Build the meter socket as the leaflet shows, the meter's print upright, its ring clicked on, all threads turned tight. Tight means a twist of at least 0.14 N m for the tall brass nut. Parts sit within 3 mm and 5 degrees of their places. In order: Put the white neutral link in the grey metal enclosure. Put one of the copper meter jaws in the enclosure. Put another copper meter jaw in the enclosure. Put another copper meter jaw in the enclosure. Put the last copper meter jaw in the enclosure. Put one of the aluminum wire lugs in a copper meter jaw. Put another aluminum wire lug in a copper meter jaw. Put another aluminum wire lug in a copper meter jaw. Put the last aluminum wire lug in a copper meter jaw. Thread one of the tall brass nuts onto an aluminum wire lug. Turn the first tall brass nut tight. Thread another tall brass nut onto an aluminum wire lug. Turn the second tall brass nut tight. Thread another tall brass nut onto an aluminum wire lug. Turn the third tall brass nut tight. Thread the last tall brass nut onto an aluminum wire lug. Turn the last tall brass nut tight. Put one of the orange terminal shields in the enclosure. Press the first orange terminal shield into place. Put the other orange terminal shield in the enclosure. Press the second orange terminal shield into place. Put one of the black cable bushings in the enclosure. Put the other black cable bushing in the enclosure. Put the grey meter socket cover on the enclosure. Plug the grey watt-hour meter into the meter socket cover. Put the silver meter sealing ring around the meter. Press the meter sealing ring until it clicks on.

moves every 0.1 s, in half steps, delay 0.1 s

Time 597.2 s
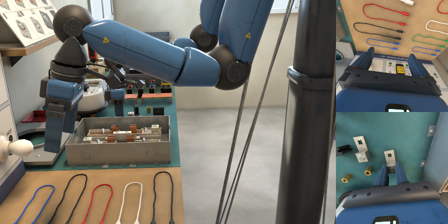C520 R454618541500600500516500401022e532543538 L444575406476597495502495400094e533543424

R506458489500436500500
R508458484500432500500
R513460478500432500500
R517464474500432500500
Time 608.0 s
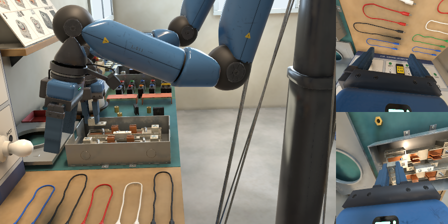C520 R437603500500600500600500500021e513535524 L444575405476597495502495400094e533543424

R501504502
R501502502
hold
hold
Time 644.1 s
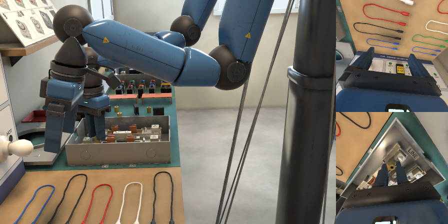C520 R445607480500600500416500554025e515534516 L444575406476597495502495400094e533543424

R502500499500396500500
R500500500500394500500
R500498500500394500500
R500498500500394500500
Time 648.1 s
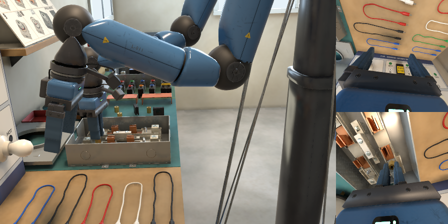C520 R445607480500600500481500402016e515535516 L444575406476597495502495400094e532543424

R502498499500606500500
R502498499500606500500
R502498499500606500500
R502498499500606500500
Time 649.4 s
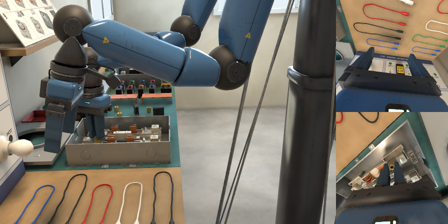C520 R445607480500600500410500544016e515535516 L444575406476597495502495400094e533543424

hold
hold
hold
hold
hold
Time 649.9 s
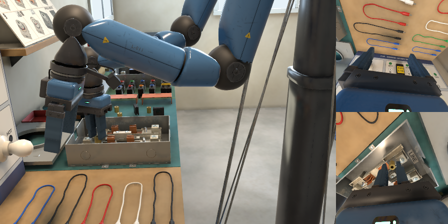C520 R445607480500600500411500545025e515535516 L444575406476597495502495400094e532543424

hold
hold
hold
R500500500
hold
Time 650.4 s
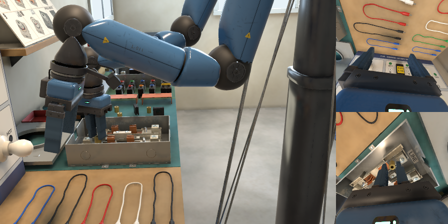C520 R446607480500600500411500546025e515535516 L444575406476597495502495400094e533543424

R500500500
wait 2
R501486502500496500500
R503472507500488500507
R510468524500474500500
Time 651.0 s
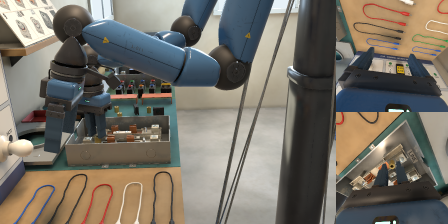C520 R445605480500600500410500544025e515535516 L444575406476597495502495400094e533543424

R515470543500460500500
R521480563500448500500
R528490579502440499500
R532498591502436499500
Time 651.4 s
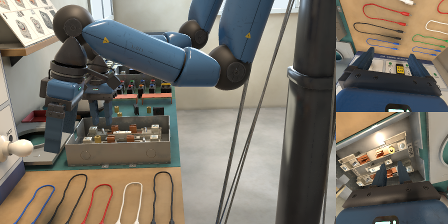C520 R448600489500600500402500518032e521539522 L444575406476597495502495400094e532543424

R534504596500434500500
R535506598500432500500
R534504596502432499500
R534504596502432499500
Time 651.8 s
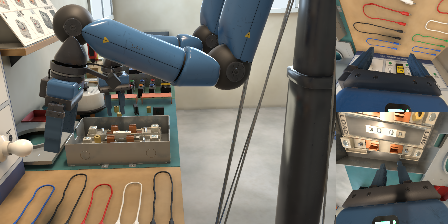C520 R457600513499600500408499462032e533544531 L444575406476597495502495400094e532543424

R534506596502432499500
R534506594502432499500
R533506592502432499500
R533508592500430500500
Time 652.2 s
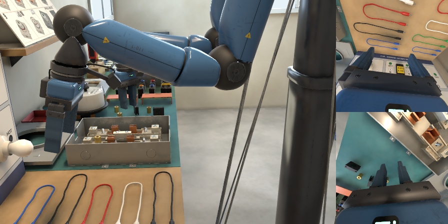C520 R465601534500600500439500421032e544546536 L444575406476597495502495400094e533543424

R533510592500430500500
R532510591502432499500
R533510588502432499500
R531514582502432499500
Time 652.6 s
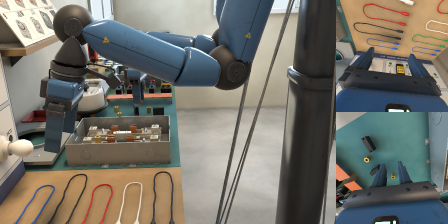C520 R472603554500600499487499401032e550546538 L444575406476597495502495400094e533543424

R527516578502434499500
R523518566502442499500
R518520551502450499500
R511520532502460499500
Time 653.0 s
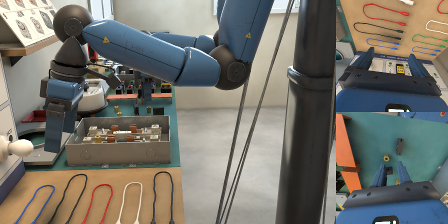C520 R478607570500600499533499406032e552546539 L444575406476597495502495400094e533543424

R507518517500472500500
R502512506501486502500
R501508502
R500504500
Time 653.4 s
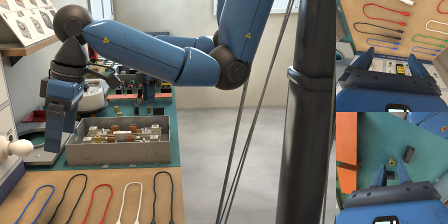C520 R479610573500600500549500413032e551546539 L444575406476597495502495400094e533543424

hold
R500500500
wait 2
R497510499500498500500
R497522499
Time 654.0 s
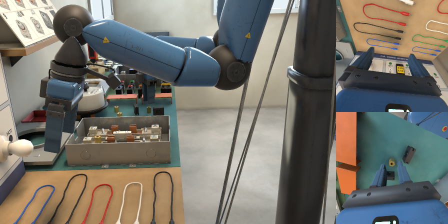C520 R479611573500600500549500413032e552546539 L444575406476597495502495400094e533543424

R497526499
R498524501
R500520500
R500514500
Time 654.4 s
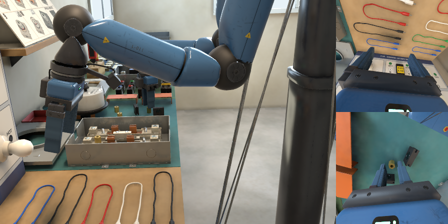C520 R479616573500600500550500413032e551546539 L444575406476597495502495400094e533543424

R500508500
hold
hold
R500498500500500500468
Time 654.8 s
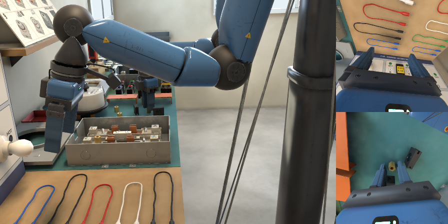C520 R479618573500600500550500413032e550546539 L444575406476597495502495400094e533543424

hold
hold
hold
hold
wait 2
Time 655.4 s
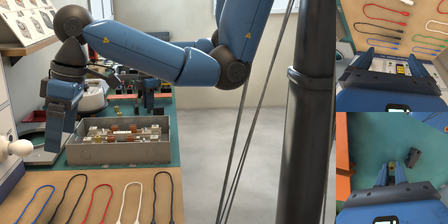C520 R479618573500600500550500413016e550546539 L444575406476597495502495400094e533543424

hold
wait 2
R501482497500494500500
R501462491500486500500
R501450476499474498500
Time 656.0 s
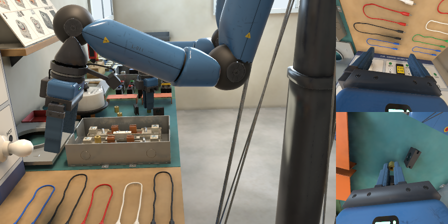C520 R479618573500600500551500414016e551546539 L444575406476597495502495400094e533543424

R502444458499460498500
R502444435500446500500
R502450415500436500500
R504460403500432500500
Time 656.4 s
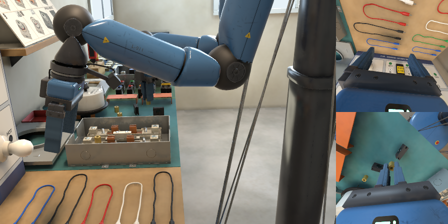C520 R479605564500600500575500434016e555546537 L444575406476597495502495400094e533543424

R504470399498430501500
R503480395497430499500
R502486393497430499500
R501490392497430499500
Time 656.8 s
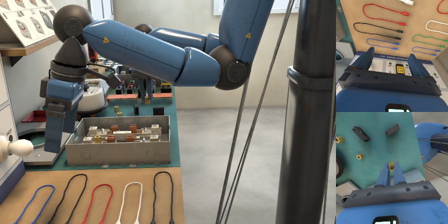C520 R480598544500600501597500474016e559546537 L444575406476597495502495400094e532543424

R501494392498430501500
R502500393498432501500
R502504398500434500500
R501510411500444500500
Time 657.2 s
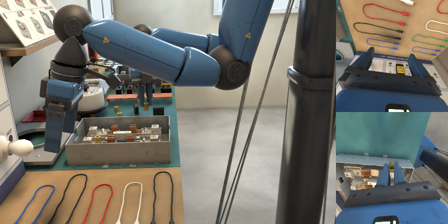C520 R480596518500600500594500534016e557546538 L444575406476597495502495400094e532543424

R499516429497456499500
R500520452497470499500
R500522472498482501500
R499516487498492501500
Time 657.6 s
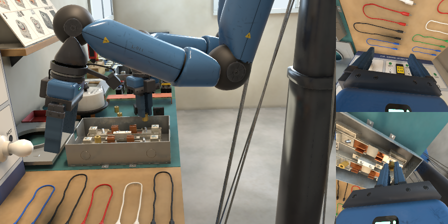C520 R481600502500600500577499564016e552546536 L444575406476597495502495400094e533543424

R501510497500498500500
hold
hold
R500500500
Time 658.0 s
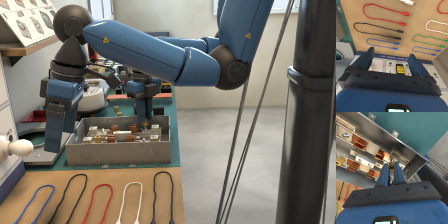C520 R481602500500600500575500567016e552546536 L444575406476597495502495400094e533543424

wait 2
R498502501
R498506501
R500514500
R501518502
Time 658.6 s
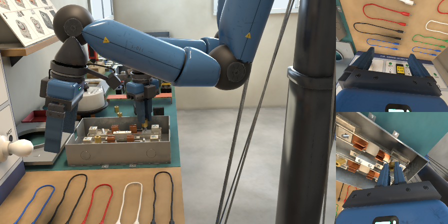C520 R480603500500600500575500567016e552546536 L444575406476597495502495400094e533543424

R500518500
R500516500
R500508500
hold
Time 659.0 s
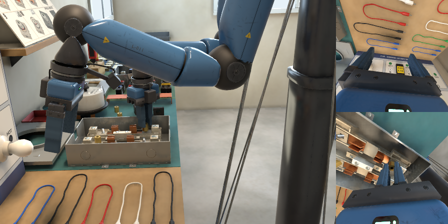C520 R480607501500600500575500567016e552546536 L444575406476597495502495400094e533543424

hold
R500504500500530500500
R500504500500562500500
R500504500500584500500
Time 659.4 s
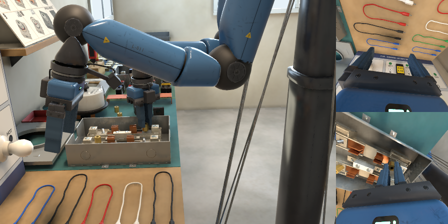C520 R480607501500600500584500554016e552546536 L444575406476597495502495400094e533543424

R500504500500600500500
R500504500500606500500
R500504500500608500500
R500504500500608500500
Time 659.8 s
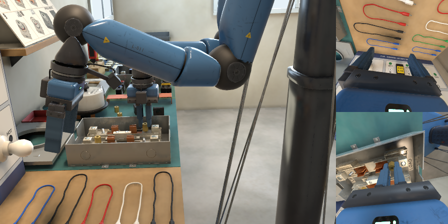C520 R480607501500600500598500482016e552546535 L444575406476597495502495400094e533543424

R500504500501608502500
R500504500501608502500
R500504500500608500500
R500504500500608500500
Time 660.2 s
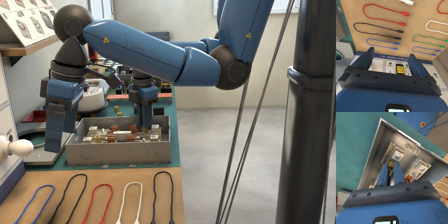C520 R480607501500600500554500416016e552546536 L444575406476597495502495400094e533543424

R500504500500608500500
R500502500500608500500
R500502500500608500500
R500502500500610500500
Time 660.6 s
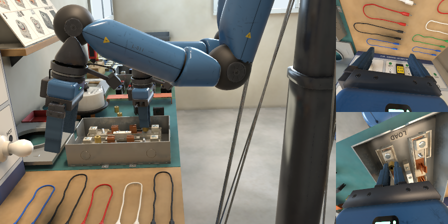C520 R480607501500600500486500401016e552546535 L444575406476597495502495400094e533543424

R500502500501610502500
R500502500501608502500
R500502500500608500500
R500502500500608500500
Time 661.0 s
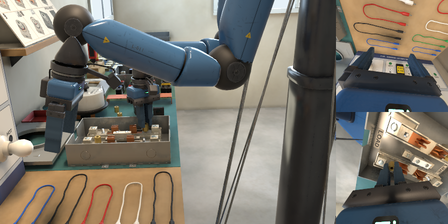C520 R480607501500600500412500452016e552546536 L444575406476597495502495400094e533543424

R500502500500608500500
R500502500500608500500
R500502500500606500500
R500502500500592500500
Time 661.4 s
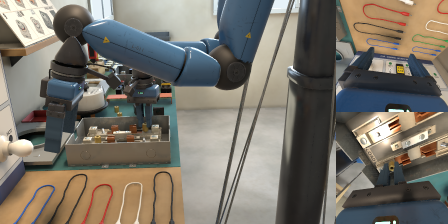C520 R480607501500600500405500531016e552546536 L444575406476597495502495400094e533543424

R500502500500576500500
R500500500500558500500
R500498500500542500500
R500498500500522500500
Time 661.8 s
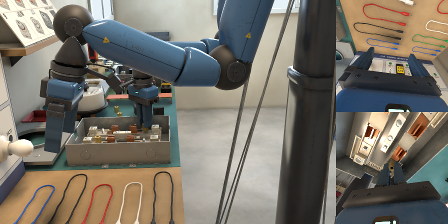C520 R480607501500600500433500574016e552546536 L444575406476597495502495400094e533543424

hold
R500498500500502500500
hold
hold
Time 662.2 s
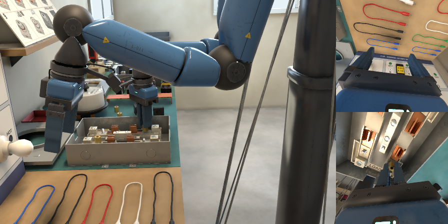C520 R480607501500600500438500579016e552546536 L444575406476597495502495400094e532543424

R500498500500500500510
R500498500500500500509
hold
hold
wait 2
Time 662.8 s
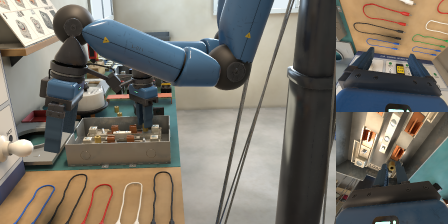C520 R480607501500600500438500579025e552546536 L444575406476597495502495400094e532543424

R500500500500494500500
R500500500500462500500
R500500500500428500500
R500500500500408500500
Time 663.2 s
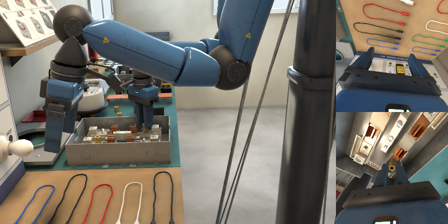C520 R480607501500600500424500565025e552546536 L444575406476597495502495400094e533543424

R502500499500396500500
R502500499500392500500
R501500502500392500500
R501500502500392500500
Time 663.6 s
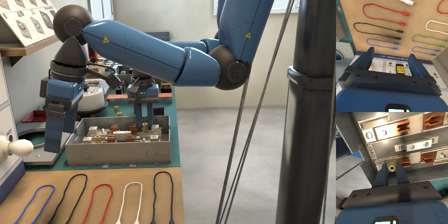C520 R480607500500600500400500491025e552546536 L444575406476597495502495400094e533543424

R500500500500392500500
R500498500500392500500
R500498500500392500500
R500500500500392500500
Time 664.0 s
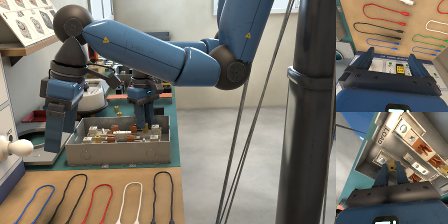C520 R480607501500600500439500421025e552546536 L444575406476597495502495400094e533543424

R500500500500392500500
R500500500500392500500
R500500500500392500500
R500500500502392499500
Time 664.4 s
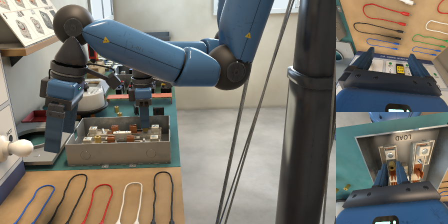C520 R480607501500600500518500402025e552546536 L444575406476597495502495400094e533543424

R500500500502394499500
R500498500500392500500
R500498500500392500500
R502500499500392500500
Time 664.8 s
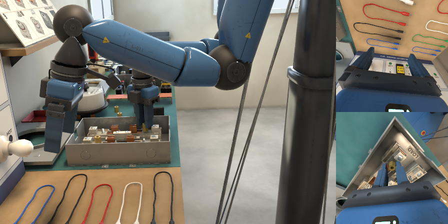C520 R480607501500600500579500438025e552546536 L444575406476597495502495400094e533543424

R502500499500392500500
R501500502500392500500
R500500500500392500500
R500500500500392500500
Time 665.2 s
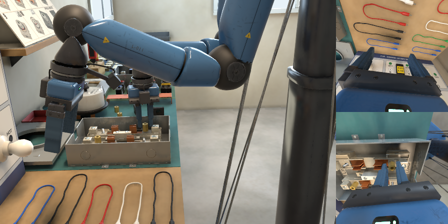C520 R480607501500600500597500526025e552546536 L444575406476597495502495400094e533543424

R500498500500394500500
R500498500500402500500
R500500500500414500500
R500500500500448500500
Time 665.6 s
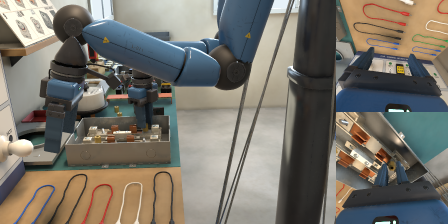C520 R480607501500600500551500586025e552546536 L444575406476597495502495400094e533543424

hold
hold
R500500500500500500475
hold
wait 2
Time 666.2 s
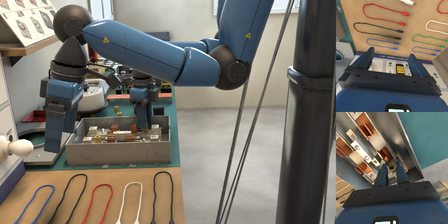C520 R480607501500600500537500593025e552546536 L444575406476597495502495400094e533543424

hold
hold
R500500500500506500500
R500500500500538500500
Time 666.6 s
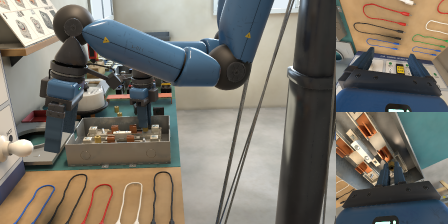C520 R480607501500600500538500593016e552546536 L444575406476597495502495400094e533543424

R500500500500572500500
R500500500500592500500
R500500500500604500500
R500498500500608500500
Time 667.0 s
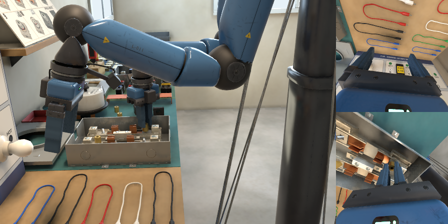C520 R480607501500600500582500557016e552546536 L444575406476597495502495400094e533543424

R500498500500608500500
R500498500500608500500
R500498500500608500500
R500498500500608500500
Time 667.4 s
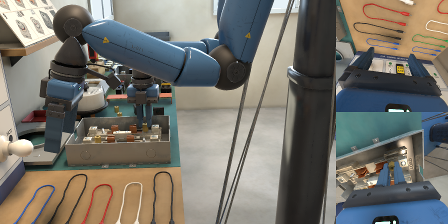C520 R480607501500600500598500478016e552546536 L444575406476597495502495400094e533543424

R500498500500608500500
R500498500500608500500
R500498500500608500500
R500498500500608500500
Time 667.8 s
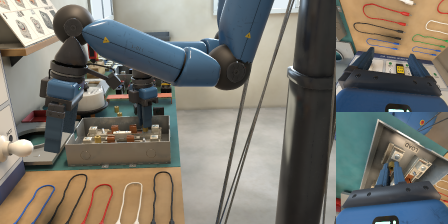C520 R480607501500600500550500413016e552546536 L444575406476597495502495400094e533543424

R500498500500608500500
R500498500500608500500
R500498500500608500500
R500498500500608500500
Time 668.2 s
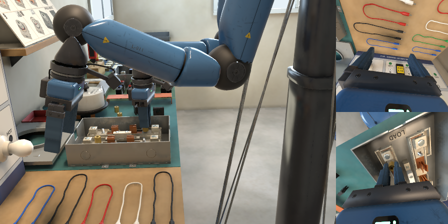C520 R480607501500600500480500402016e552546536 L444575406476597495502495400094e533543424

R500498500500608500500
R500498500500608500500
R500498500500608500500
R500498500500608500500
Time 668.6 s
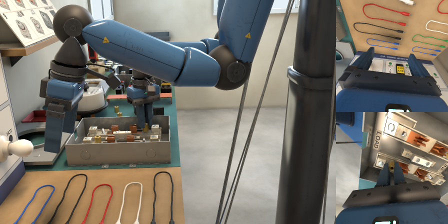C520 R480607500500600500409500458016e552546536 L444575406476597495502495400094e533543424

R500498500500608500500
R500498500500608500500
R501498502500606500500
R501498502500600500500
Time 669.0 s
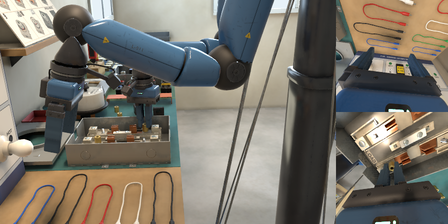C520 R480607500500600500408500538016e552546536 L444575406476597495502495400094e533543424

R501498502500586500500
R500498500500550500500
hold
R500498500500502500500
